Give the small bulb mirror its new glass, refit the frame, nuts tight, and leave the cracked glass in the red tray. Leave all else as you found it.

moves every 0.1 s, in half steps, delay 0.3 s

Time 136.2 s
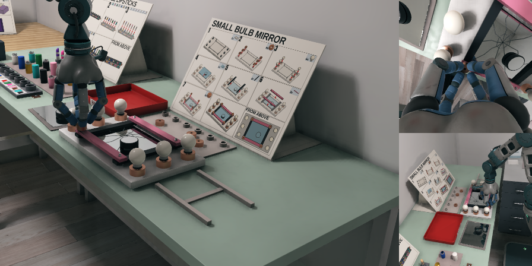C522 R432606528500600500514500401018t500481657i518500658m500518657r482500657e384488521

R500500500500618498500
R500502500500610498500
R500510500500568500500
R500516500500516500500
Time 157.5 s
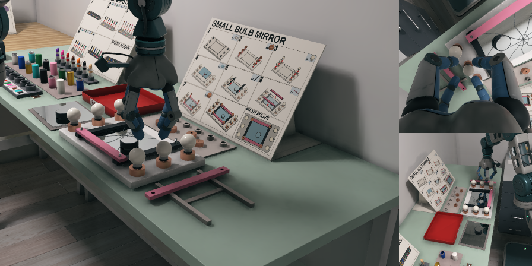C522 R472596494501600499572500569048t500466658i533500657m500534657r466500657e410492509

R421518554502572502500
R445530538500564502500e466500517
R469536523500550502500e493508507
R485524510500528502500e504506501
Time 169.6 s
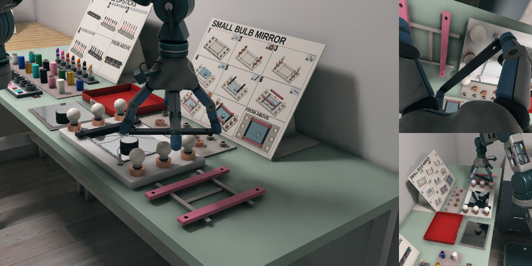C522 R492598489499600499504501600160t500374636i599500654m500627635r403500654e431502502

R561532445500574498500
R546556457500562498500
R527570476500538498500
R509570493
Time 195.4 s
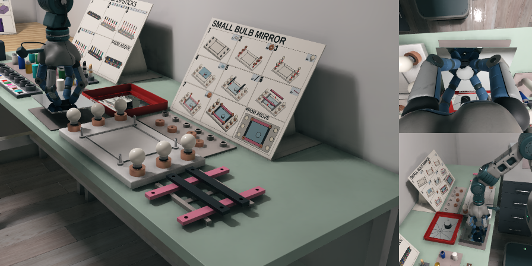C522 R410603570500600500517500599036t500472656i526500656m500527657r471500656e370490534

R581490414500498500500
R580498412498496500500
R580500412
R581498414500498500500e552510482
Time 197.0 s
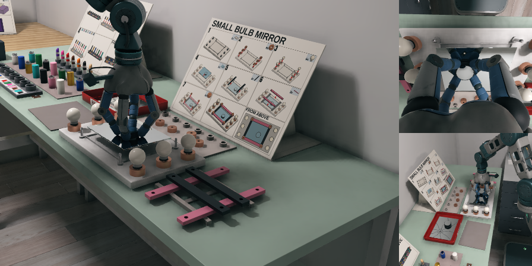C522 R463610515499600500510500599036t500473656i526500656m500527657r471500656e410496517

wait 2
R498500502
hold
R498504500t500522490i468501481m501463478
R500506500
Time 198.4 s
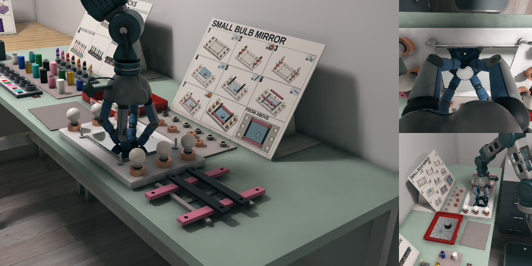C522 R462614516500600500510500599036t500472657i526500656m500527657r471500656e411498517

hold
R498502500t500512495i483501492m500480491r519501492
R498504500t500500499i501500500m500499500r501500500
Rt500498500i502500500m500502500r498500500
R500498500t500496500i504500500m500504500r496500500
R500478500t500490500i512500500m500512500r490500500
R502452498500502500500t500489501i513500501m500513500r488500500
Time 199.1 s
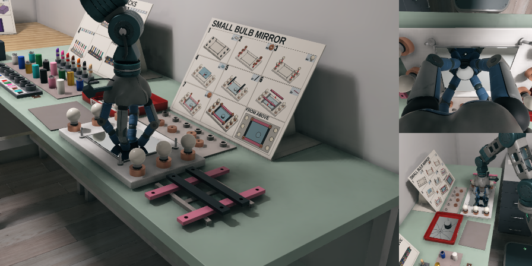C522 R462614516500600500510500599039t500470657i528500657m500529657r469500657e412498517

R510426484500516500500t500492501i510500501m500509500r493500500
R523414466500534500500i504500500m500503500r498500500
R545438437500556502500i501500500
R564472412500572502500
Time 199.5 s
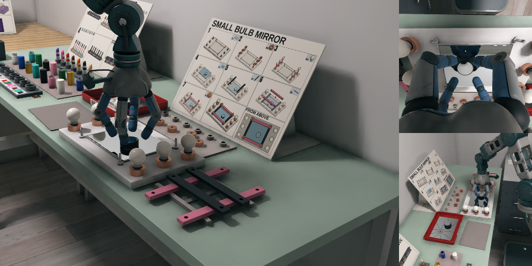C522 R463605514500600500515500599062t500460657i539500657m500541657r459500657e407494516

R577494400500578502500
R577498400500578500500
R572500399500578498500e565536448
R572500399500580498500
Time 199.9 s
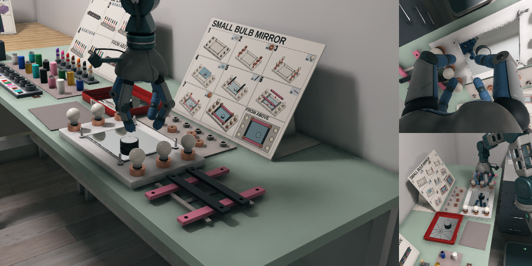C522 R476596498499600500559500581063t500459658i540500657m500541657r459500657e415495509

R573502401500580498500
R573508403500578498500
R563530416500572498500
R547550435500564498500
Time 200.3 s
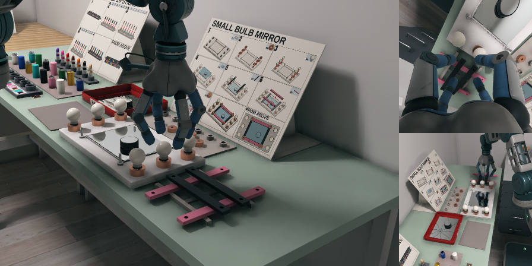C522 R492596477499600500594500533063t500459658i540500657m500541657r459500657e429502498

R525558466500538498500
R509554491500512498500
R500532502
R498512502
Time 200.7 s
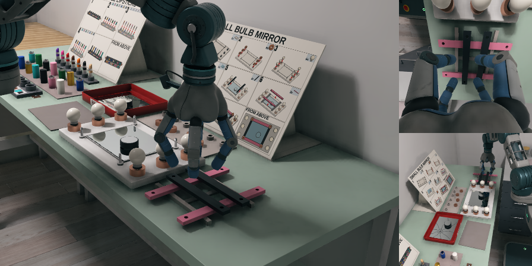C522 R503605463499600500599501489063t500459658i540500657m500541657r459500657e441511487

hold
R498498502500500500500
R500498500
R500500500
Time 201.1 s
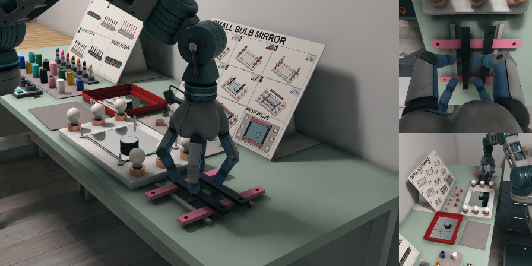C522 R503609463500600500599500489063t500459658i540500657m500541657r459500657e442513487

R500504500t500505500i495500500m500495500r504500500
R502520500
R502536500t500505500m500495500r504500500
R502540498t500503499i496500499m500496499r504500499
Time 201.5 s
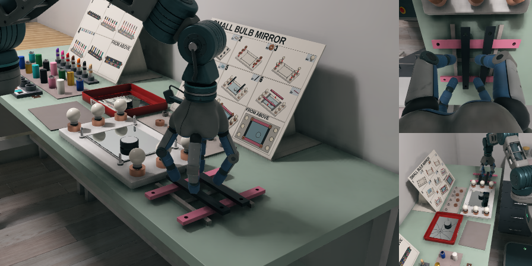C522 R503610463500600500599500489061t500460658i540500657m500540657r460500657e442513487

R500534500t500510497i486500495m500485495r514500496
R500520500500498498500t500501500i500500501m500499500r501500500
Rt500498501i503500501m500503501
Rr494500502
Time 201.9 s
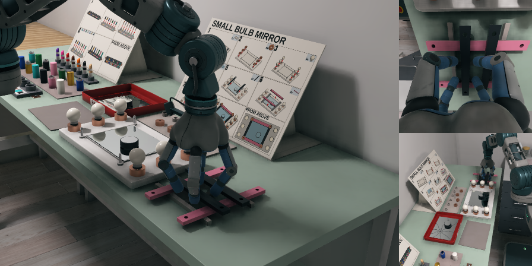C522 R503617463500600500599500489046t500467657i532500656m500532656r467500656e445516486

Rt500496501i503500501
Rt500503501i496500501m500496501r503500501
hold
Rt500504500i495500500
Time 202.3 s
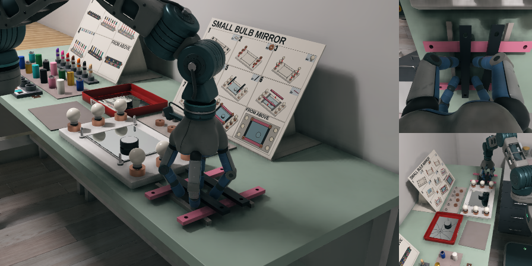C522 R503618463500600500599500490049t500467657i535500657m500535657r465500657e445516486

R502502500500500500500t500505500i494500500m500494500r505500500
Rt500505500i494500500m500494500r505500500
Rt500505500i494500500m500494500r505500500
R500498502t500505500i494500500m500494500r505500500
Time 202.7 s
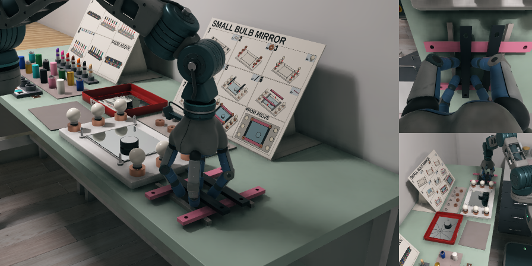C522 R503618463500600500599500490040t500471657i529500658m500529658r469500657e445516486

R500478500t500500499i499500500m500499500r505500500
R500452500t500504498i494500497m500494497r505500498
R496420503500504500500t500509496i485500493m500485493r513500494e474470514
R492404513500510500500t500515493i477500488m500477488r521500489
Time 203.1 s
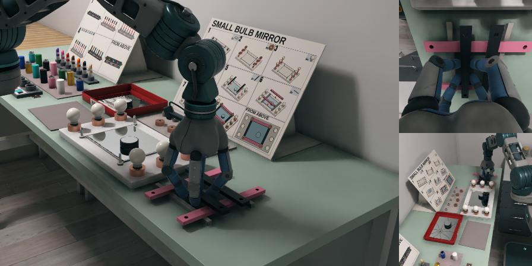C522 R503616463500600500599500490032t500474658i525500659m500525659r473500658e444516486

R470420543500528500500t500515493i477500488m500477488r522500489
R448452574500544502500
R434478592500552502500r520500490
R431492597500554500500
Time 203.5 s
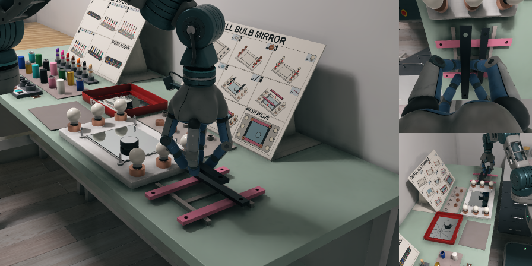C522 R500599467501600500598499480027t500476656i523500657m500523657r476500657e437507491

R431500597500554500500
R433500598500554502500
R433500598500554502500
R431500597500554502500
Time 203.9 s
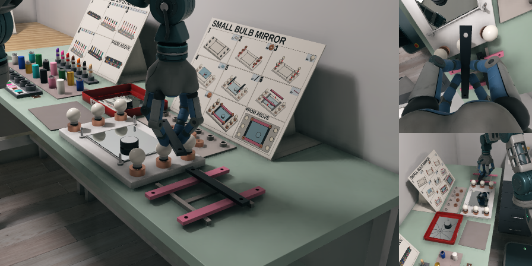C522 R485596487501600500583499444027t500476656i523500657m500523657r476500657e422499504

R431498597502552502500
R431498597502552500500
R433500597500554500500
R431500597500554502500
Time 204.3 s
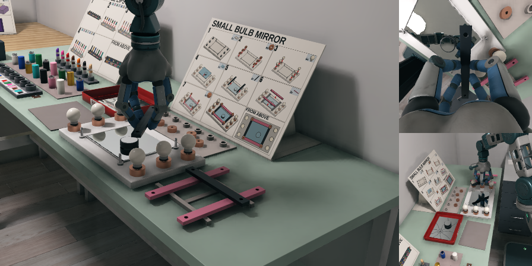C522 R470596508500600500554500416027t500476656i523500657m500523657r476500657e408494514

R433504597500554502500e445498536
R436512592500552500500
R448534574500546500500
R467554549502536502500
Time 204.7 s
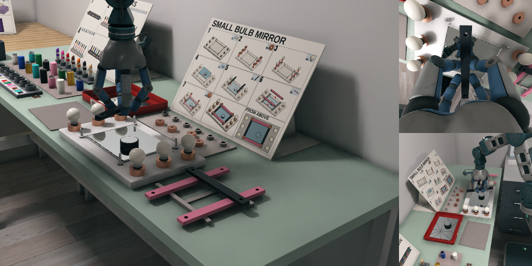C522 R455596528500600500517500401027t500476656i523500657m500523657r476500657e395492522

R485558522502520502500
R495546507
R500526500
hold
